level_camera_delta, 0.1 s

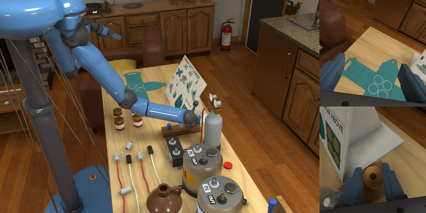R 149 984 1304, 20 65 73, 96 0 -26, 33. L -330 657 1855, 65 57 50, 60 1 -80, 94. Base. Camera 1051, -3 56 83, 100 5 0

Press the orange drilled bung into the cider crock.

R499461498499503501497 L499500500 B500500500
